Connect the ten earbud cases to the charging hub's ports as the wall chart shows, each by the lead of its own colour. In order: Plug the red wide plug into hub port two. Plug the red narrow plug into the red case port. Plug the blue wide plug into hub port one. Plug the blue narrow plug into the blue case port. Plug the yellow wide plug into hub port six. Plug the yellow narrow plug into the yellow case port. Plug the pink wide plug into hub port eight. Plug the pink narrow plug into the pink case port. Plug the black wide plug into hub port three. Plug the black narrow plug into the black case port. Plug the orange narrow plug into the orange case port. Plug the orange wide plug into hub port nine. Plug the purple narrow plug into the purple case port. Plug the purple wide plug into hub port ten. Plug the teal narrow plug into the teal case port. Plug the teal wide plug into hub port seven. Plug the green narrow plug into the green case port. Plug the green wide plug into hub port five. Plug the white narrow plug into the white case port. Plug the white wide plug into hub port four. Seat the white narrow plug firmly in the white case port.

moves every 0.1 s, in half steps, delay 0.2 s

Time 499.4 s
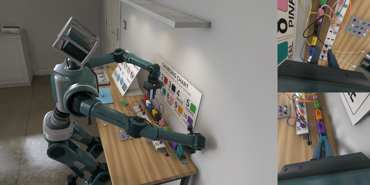C529 R573712473489576564595490529011e506659447 L531686559500600500407500463026e474629608

R497520499
hold
hold
R497516499
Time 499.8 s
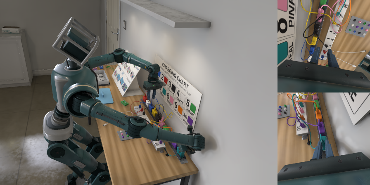C529 R573713473489576564595490529011e506659447 L531686559500600500407500463026e474629608

R497518499
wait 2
R497510499497498502510
R497504499
R501494502
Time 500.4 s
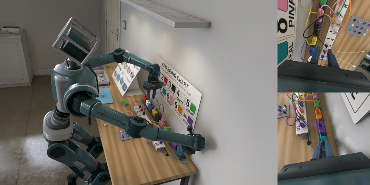C529 R573713473489576564595490529013e506659447 L531686559500600500407500463026e474629608

R500494500
hold
hold
hold
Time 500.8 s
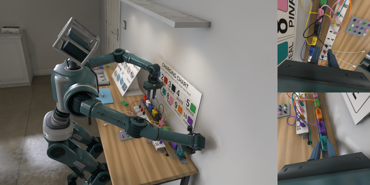C529 R573713473488577563595491530021e506659447 L531686559500600500407500463026e474629608

hold
R500472484500502500500 L484502521500498500500
R499446470498504501500 L470502543500496500500
R494440469493514500500 L464498553500492500500
R488452479490522499500 L466498545500492500500
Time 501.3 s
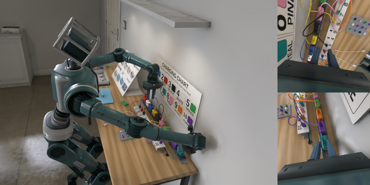C529 R573708470488577562596491528021e505656445 L528687563500600500408500462026e472629613

R483458480487528498500 L467500542501490502500
R484458484486530499500 L468500544501490502500e472488547
R474458499481536499500 L461500555500488500500e464484553
R461458513479542500500 L454500564500484500500e454488564
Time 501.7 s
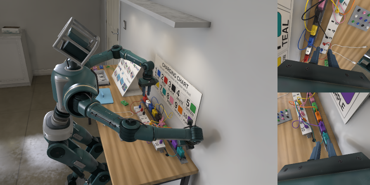C529 R570698466500583556599492511021e495649429 L521686573500600500411500455026e466627624

R447460536478548501500 L446500573500482500500
R437468562475554505500 L441500581500482500500
R429478585475556508500 L440500584501484502500
R429484597478554510500 L447502575501486502500
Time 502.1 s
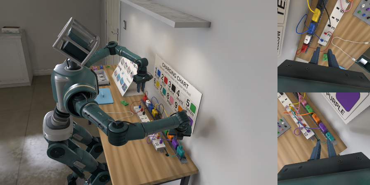C529 R560690473515591539597493478021e484645418 L510686588501600500417500445026e455625639

R430488599479550512500e535474533 L462500554
R431492600480548514500e550468550 L480500525500496500500
R430492603483546515500e558466563
R431496605487542514500e559468574 L500502500
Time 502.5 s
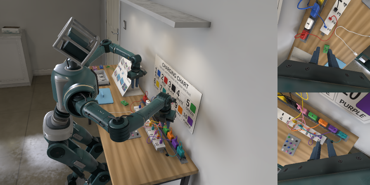C529 R545687493519597518584494446021e490640424 L502686599501600500421500439026e445626648

R433496607489538513500e557468582
R433498607489534513500e555470595
R437498602491528512500e548472597
R444498591496520509500
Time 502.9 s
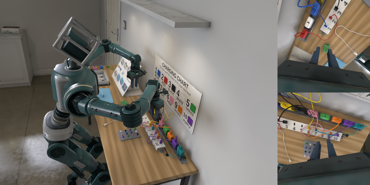C529 R531686515512599504566495425021e502633441 L502687599500600500421500439026e445626648

R459500565499512505500
R480500533499506503500
hold
hold
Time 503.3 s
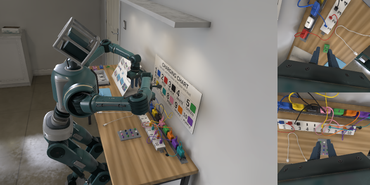C529 R523686529508600500558495419021e507630455 L502686599500600500421500439026e445626648

hold
hold
B499502500
B499504500
B499506500
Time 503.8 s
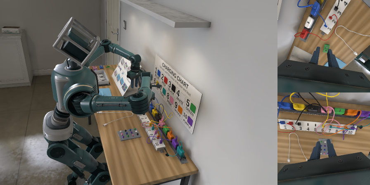C529 R523686529508600501558496419021e507630455 L502686599500600500421500439026e444626648

B499507500
B499509500
B499511500
B499512500
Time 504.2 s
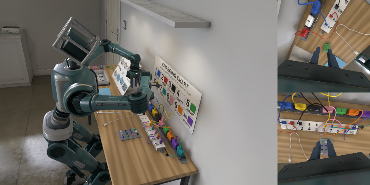C529 R521686532508600501558496419021e506630457 L501686602500600500421500439026e443626651

B498514500
B498516500
B498518500
B498520500
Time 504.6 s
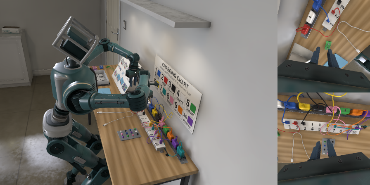C529 R519686536508600501558496419021e503630463 L498686607500600500421500439026e441626656

B498522500
B497523500
B497524500
B497526500
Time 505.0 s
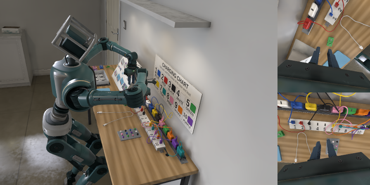C529 R516686544508600501558496419021e500630471 L495686614500600500421500439026e437626664

B497528500
B496529500
B496530500
B496532500
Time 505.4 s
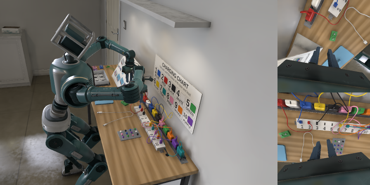C529 R511686555508600501558496419021e495630481 L490686625500600500421500439026e432626675

B496533500
B496534500
B496535500
B496536500
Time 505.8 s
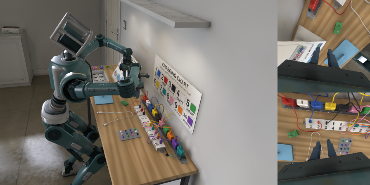C529 R505686567508600501558496419021e489630494 L484686637500600500421500439026e427626687

B496537500
B496538500
B495539500
B495540500
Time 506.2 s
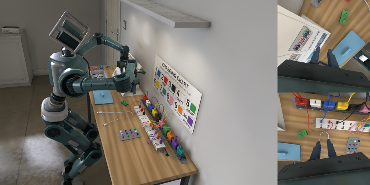C529 R499686581508600501558496419021e483630508 L478686651500600500421500439026e420626701

B495541500
B495541500
B495541500
B495541500
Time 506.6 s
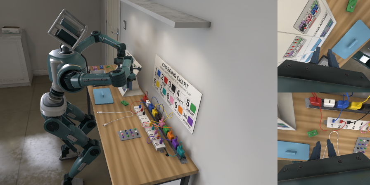C529 R492686596508600501558496419021e476630523 L471686666500600500421500439026e413626717

B495542500
B495543500
B495543500
B495543500
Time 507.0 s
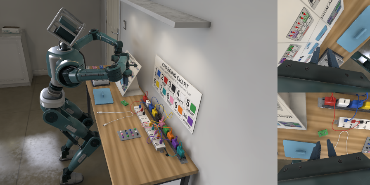C529 R485686612508600501558496419021e468630539 L464686682500600500421500439026e406626733

B495542500
B495542500
B495542500
B495543500
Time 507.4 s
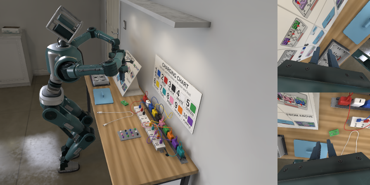C529 R477686629508600501558496419021e461630556 L456686699500600500421500439026e398626749

B495542500
B495541500
B495541501
B495541500
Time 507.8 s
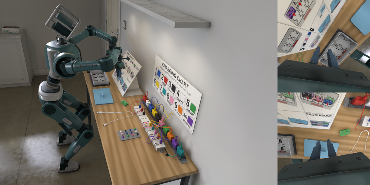C529 R470686645508600501558496419021e453630572 L449686715500600500421500439026e391626765

B496540500
B496539500
B496538500
B495537500
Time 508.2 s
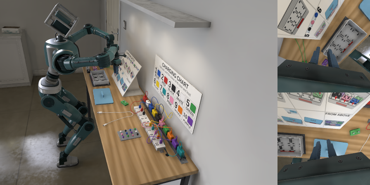C529 R463686660508600501558496419021e447630587 L442686730500600500421500439026e384626781

B495536500
B496536500
B496534500
B496533500
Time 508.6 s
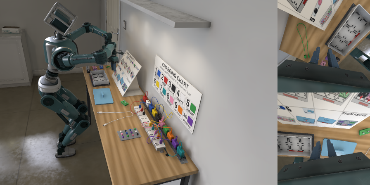C529 R456686674508600501558496419021e440630601 L435686744500600500421500439026e377626795

B496532500
B497531500
B497529500
B497528500
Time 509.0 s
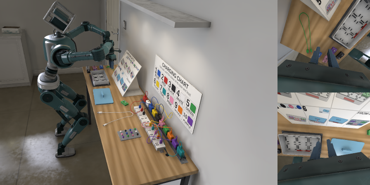C529 R450686687508600501558496419021e435630614 L430686757500600500421500439026e372626807

B497526500
B497525500
B497523500
B497522500
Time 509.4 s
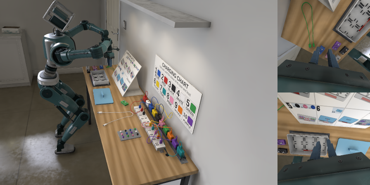C529 R446686698508600501558496419021e430630624 L425686768500600500421500439026e367626818

B497520500
B498518500
B498516500
B498515500
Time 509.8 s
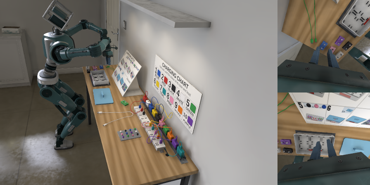C529 R442686706508600501558496419021e426630632 L421686776500600500421500439026e364626825

B498513500
B499511500
B499509500
B499508500
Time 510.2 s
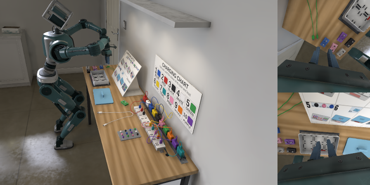C529 R439686711508600501558496419021e424630637 L418686781500600500421500439026e361626830

B499506500
B500504500
hold
hold
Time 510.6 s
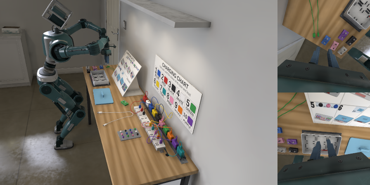C529 R438686714508600501558496419021e423630639 L417686784500600500421500439026e360626833

hold
hold
R496506528499504503497 L492500526500496500500
R490512559498512504500 L482500552500488500500
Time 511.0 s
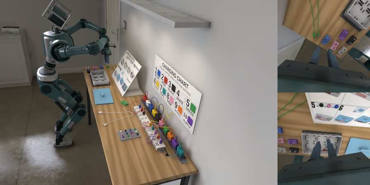C529 R438686714508600501558496419021e423630639 L417686784500600500421500439026e360626833

R485518590493522508500 L471500582500480500500
R481522606492532514500 L467500594500474500500
R480526613493542520500 L471500584500476500500
R481526615494550522500 L477500567501484502500
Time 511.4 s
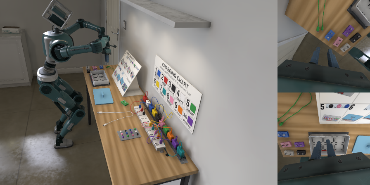C529 R436690731501600496546496411018e427631658 L412686799501600500429500429026e349628840

R481528611495554524500 L487498538501492502500
R483530605497554527500
R485532601502556527500 L500500500
R486532596503556526500
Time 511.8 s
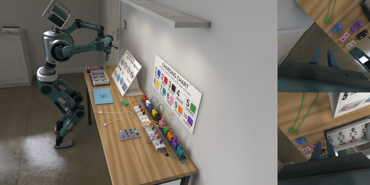C529 R432695754482598495511497401018e426637683 L409686808500600500435500424026e343630844

R488536590506558526500
R489540588508558525500
R492550586512558525500
R493556578513554522500
